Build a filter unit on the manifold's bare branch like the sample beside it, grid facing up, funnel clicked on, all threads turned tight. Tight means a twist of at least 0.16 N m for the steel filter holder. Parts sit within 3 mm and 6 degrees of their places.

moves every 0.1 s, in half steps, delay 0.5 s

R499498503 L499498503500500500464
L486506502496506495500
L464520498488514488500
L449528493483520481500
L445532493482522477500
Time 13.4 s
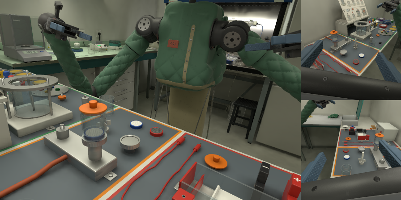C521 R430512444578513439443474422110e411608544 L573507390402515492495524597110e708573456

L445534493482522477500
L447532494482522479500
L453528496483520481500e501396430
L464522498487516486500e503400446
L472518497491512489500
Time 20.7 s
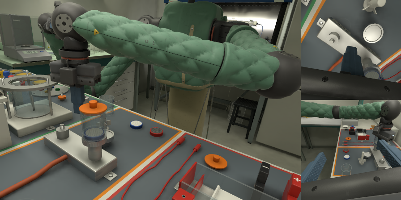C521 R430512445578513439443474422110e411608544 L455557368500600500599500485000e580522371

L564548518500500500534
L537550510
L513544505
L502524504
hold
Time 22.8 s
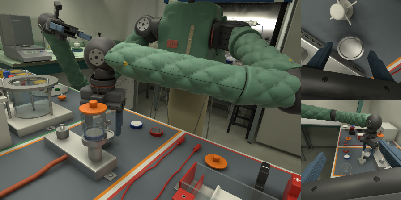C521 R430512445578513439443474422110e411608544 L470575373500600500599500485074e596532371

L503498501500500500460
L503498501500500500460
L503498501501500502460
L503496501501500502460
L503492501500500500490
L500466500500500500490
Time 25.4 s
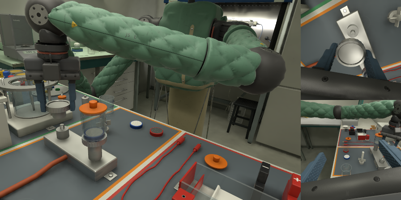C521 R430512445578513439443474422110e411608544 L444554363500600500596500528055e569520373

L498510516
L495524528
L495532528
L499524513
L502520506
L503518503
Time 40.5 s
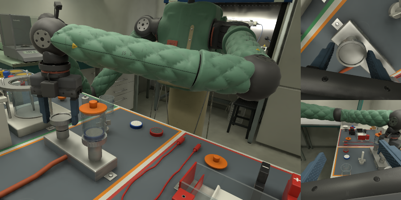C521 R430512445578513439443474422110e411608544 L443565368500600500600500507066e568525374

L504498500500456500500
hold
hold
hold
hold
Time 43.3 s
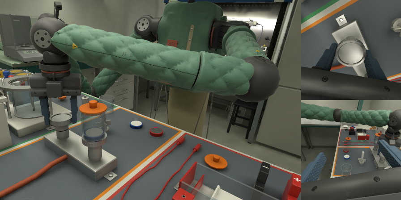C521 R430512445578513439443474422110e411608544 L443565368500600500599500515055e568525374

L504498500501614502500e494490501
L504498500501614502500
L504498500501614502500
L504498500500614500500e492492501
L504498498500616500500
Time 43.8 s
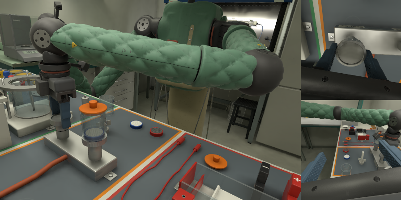C521 R430512445578513439443474422110e411608544 L443565368501600500563500422055e569521374

L504498498500614500500
L506498498500616500500
L506498498500614500500e492492501
L506498498500612500500
L504498498500614500500
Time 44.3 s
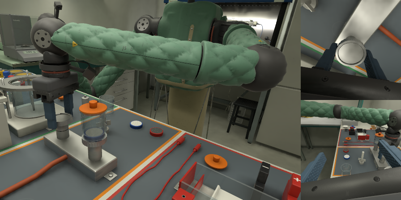C521 R430512445578513439443474422110e411608544 L443565368500600500464500407055e569518373

L503498497500612500500e488496503
L503498497500614500500
L503498497500614500500
L503498497500614500500e488496503
L503498497498614501500
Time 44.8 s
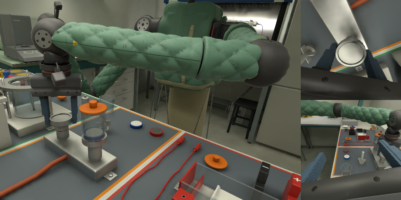C521 R430512445578513439443474422110e411608544 L443565368500600500401500485055e570515373

L501498497498604501500
L501498497498568501500
L502498499498526501500
hold
hold
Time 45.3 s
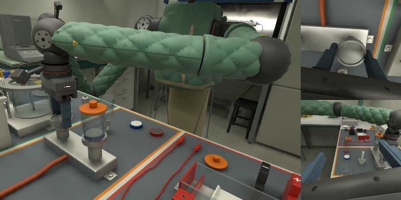C521 R430512445578513439443474422110e411608544 L443566368500600500437500578055e570513373

L502498499498500501511
hold
hold
hold
hold
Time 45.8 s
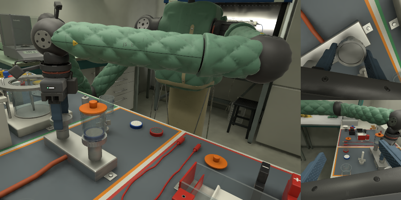C521 R430512445578513439443474422110e411608544 L443566368500600500483500599055e570513373

L503494501
L503494501500476500500
L503496501500438500500e486506504
L503498501501408502500
L503496501501400502500e488508503
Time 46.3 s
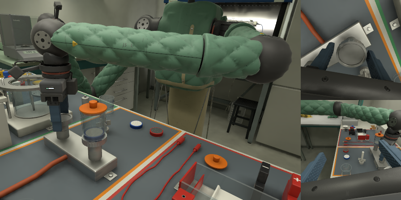C521 R430512445578513439443474422110e411608544 L443566368500600500483500599066e570513372

L503496501500400500500
L503496501500398500500
L503498501500398500500
L504498500500400500500e484514504
L503498501500398500500
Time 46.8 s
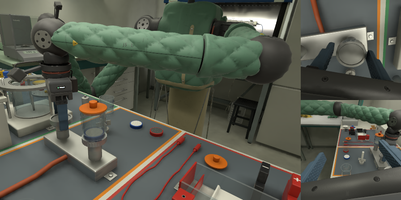C521 R430512445578513439443474422110e411608544 L443566367500600500439500579066e570513372

L503496501500398500500e491510504
L503498501500398500500
L503496501500400500500
L503496501500398500500e489512505
L503496501500400500500
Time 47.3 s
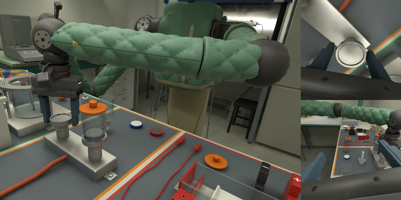C521 R430512445578513439443474422110e411608544 L443566367500600500400500499066e570515373

L503496501501398502500
L503498503501398502500e491514504
L503498501500422500500
L503496501500462500500
hold
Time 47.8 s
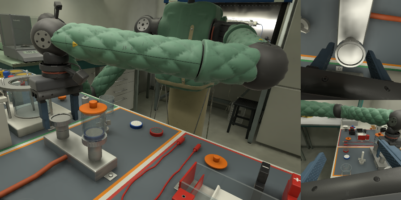C521 R430512445578513439443474422110e411608544 L443565367500600500442500419066e570517373

hold
L503498501500500500492
hold
hold
L503496501500500500492
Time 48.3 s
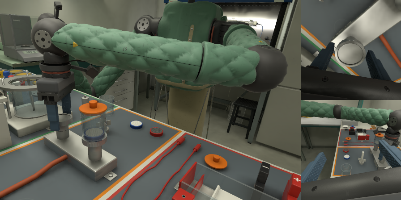C521 R430512445578513439443474422110e411608544 L443565368500600500502500400066e570519373

hold
hold
L504496498500508500500
L502496499500540500492
L502496499500574500500
L502496499500592500500e488496503
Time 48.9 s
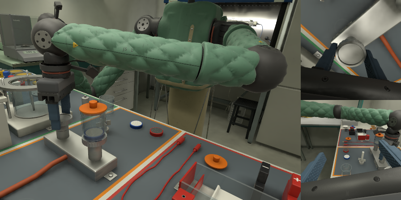C521 R430512445578513439443474422110e411608544 L443566368500600500502500400056e570519373

L504496498500594500500
L504496498500596500500
L504496498500598500500e490494502
L502496499500596500500
L502496499500594500500
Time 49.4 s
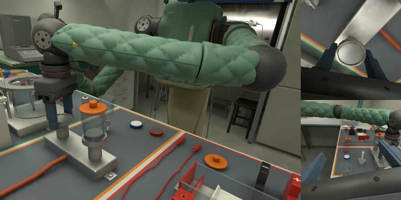C521 R430512445578513439443474422110e411608544 L443566368500600500475500403056e569519373

L502496499500596500500e488494503
L504496498500598500500
L504496498498596501500
L504496498498594501500e490496502
L504496498500584500500
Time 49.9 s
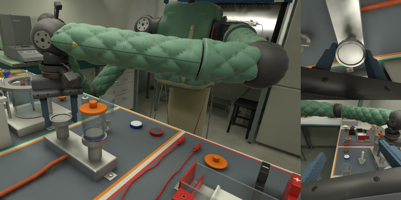C521 R430512445578513439443474422110e411608544 L443566368500600500410500457056e570516373

L504496498500570500500
L504496498500564500500
L504496498501560502500
L504496500500540500500
hold
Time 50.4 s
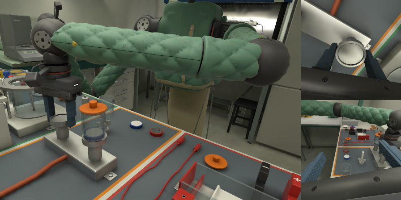C521 R430512445578513439443474422110e411608544 L443566368500600500408500540056e570514373

hold
hold
L504496500500506500515
hold
hold
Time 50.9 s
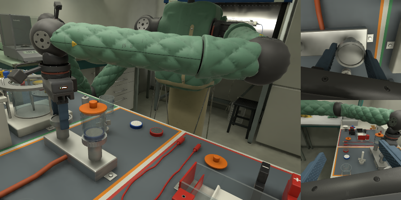C521 R429512445578513439443474422110e411608544 L443566368500600500439500579056e569514373

hold
L503480503e490492502
L504450505e492478501
L516440517496500506500e516476496
L535460537489500515500
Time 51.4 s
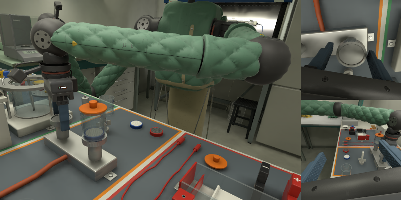C521 R430512445578513439443474422110e411608544 L443566367500600500442500581070e570514373

L555486553484500524500
L566498563482500529500
L571510565480500530500
L572514563481500528500
L572514556483502527500
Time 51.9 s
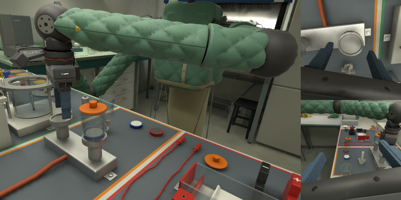C521 R429512445578513439443474422110e411608544 L445557370497600498442500582070e572509372

L572516552481502528500
L572514546479500528500
L579516547480500530500
L583518547480500530500
L584518545480500530500
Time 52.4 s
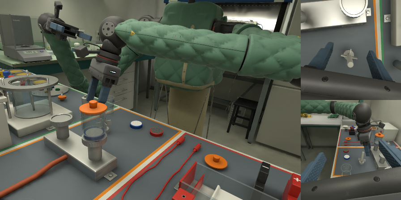C521 R430512445578513439443474422110e411608544 L462559386472594481443500582070e597513369

L576520541479500528500
L564528534482500525500
L536536519488502518500
L505546502
L491538493
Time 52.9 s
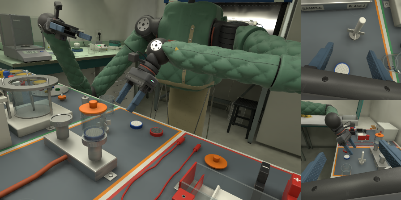C521 R430512445578513439443474422110e411608544 L482564398449578464443500582070e625523372

L491518495
hold
hold
hold
hold
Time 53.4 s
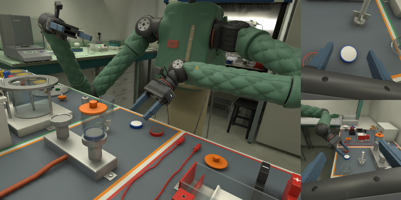C521 R430512445578513439443474422110e411608544 L492573403436564457444500583070e643535378

hold
L498498501
hold
hold
hold
L500510500500500500493
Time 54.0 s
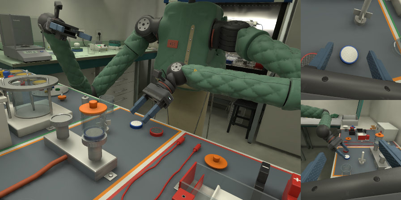C521 R430512445578513439443474422110e411608544 L492575403437564457444500583070e642536379

L497522499
L497526497
L497522497
L500514500
L501504502
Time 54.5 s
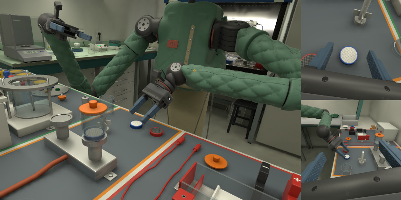C521 R430512445578513439443474422110e411608544 L491575403437564457444500583070e642536378

hold
hold
hold
hold
L503496501500500500495
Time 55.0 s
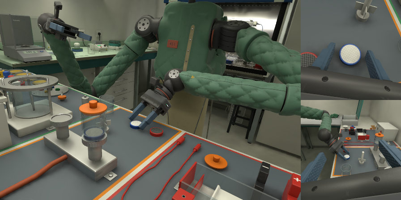C521 R430512445578513439443474422110e411608544 L490581402437565457444500583063e641539379

hold
L501498502
L501498502500500500495
hold
L503498501498500501495
L501498502
L501498502500500500495
hold
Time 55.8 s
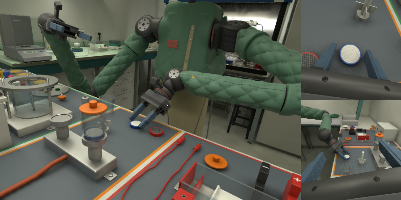C521 R430512445578513439443474422110e411608544 L490581402437565457444500583053e641539379

L503496501500500500495
hold
L501498502500500500495
L500482500
L497452499e491468489
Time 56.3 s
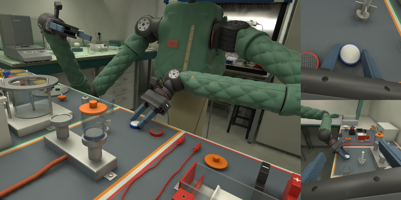C521 R430512445578513439443474422110e411608544 L490581402437564457444500583044e641540379

L487430490
L466422477
L452424464500502500500
L443426459500504500500
L441430458
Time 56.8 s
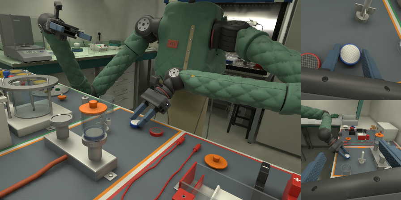C521 R430512445578513439443474422110e411608544 L490578402437565457444500583043e641539379

L440438456500504500500
L433446450
L430464447499504503500
L426482444499504503500
L429496445
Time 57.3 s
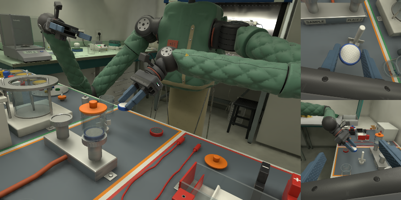C521 R430512444578513439443474422110e411608544 L479559394436565458445500584043e633527374

L436504451500502500500
L451506462
L471504478498502501500
R505496502 L490500491
hold
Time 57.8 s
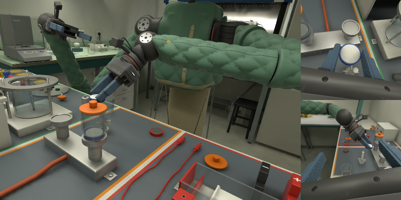C521 R430512445578513439443474422110e411608544 L460550379435565460448500585043e619520370

hold
L503498501
hold
hold
hold
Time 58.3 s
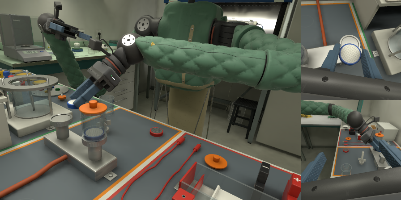C521 R430512445578513439443474422110e411608544 L450552372434564461449500586043e610520370

L504498500
hold
hold
hold
L477506488
L455514476
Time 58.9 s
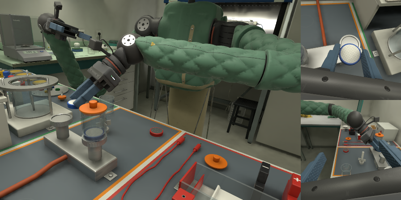C521 R430512445578513439443474422110e411608544 L450552372434564461449500586043e610520370

L457522475
L472522481
L490522491
L500518500
hold
L503502501
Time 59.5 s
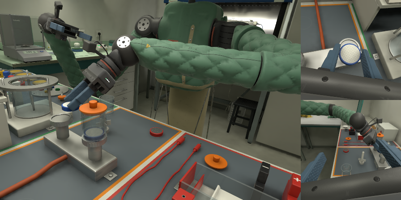C521 R430512445578513439443474422110e411608544 L446554370434564461449500586043e606521369

hold
hold
L503500501502500499532
hold
hold
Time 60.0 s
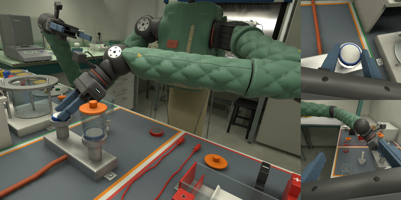C521 R430512445578513439443474422110e411608544 L442559367434564461449500586043e603524370

hold
hold
hold
L506492504
L519474514
L532458530
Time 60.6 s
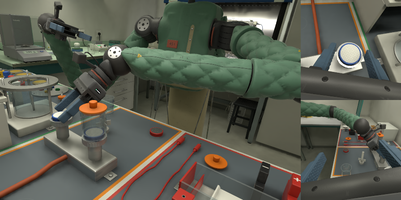C521 R430512445578513439443474422110e411608544 L442560367434565461449500586071e603524370

L540458557498508501500
L537472582498516501500
L534484596500518500500
L532492600502518499500
L530498600500520500500
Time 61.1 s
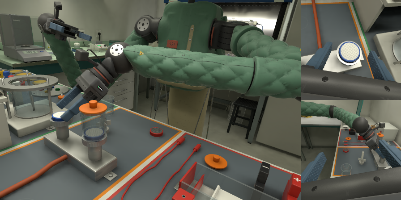C521 R430512445578513439443474422110e411608544 L444557369434565461449500586075e604523370

L529506599500520500500
L531514598501520502500
L533520597501520502500
L532524595500518500500
L529526588500518500500
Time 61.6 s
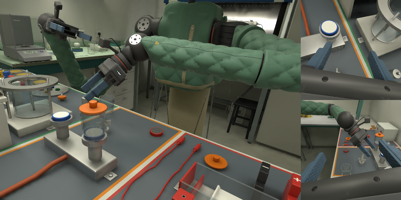C521 R430512445578513439443474422110e411608544 L453551392429564470461500592075e611520370

L522524571502514499500
L518516553500510500500
L511506530500506500500
hold
hold
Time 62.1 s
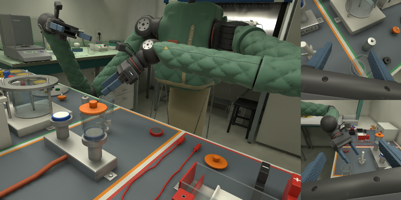C521 R430512445578513439443474422110e411608544 L460557417425564483478500597075e614524370

hold
L493520499
L483540496
L481546497
L484540498
L491536499
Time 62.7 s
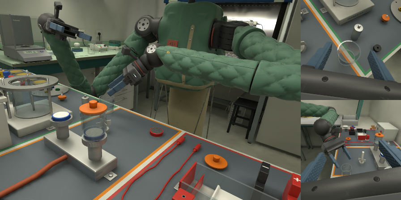C521 R430512445578513439443474422110e411608544 L463560426424564488484500599075e614527371

L495530498
L497516499
hold
hold
hold
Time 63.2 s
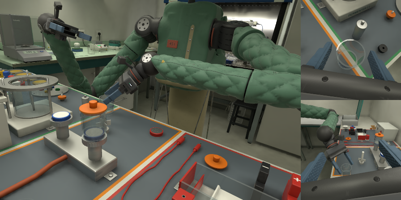C521 R430512445578513439443474422110e411608544 L459569425424564488484500599075e611533372

hold
hold
L504496500
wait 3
L502498504500500500460
L503498503500500500460
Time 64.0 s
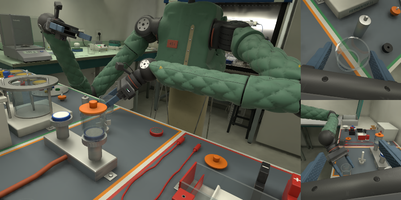C521 R430512445578513439443474422110e411608544 L458574425424564488484500599075e610536372

L503496501500500500460
L502496499500500500490
L502480499500500500490
L500450496500500500490
L495432474498496501500
L488432440500488500500
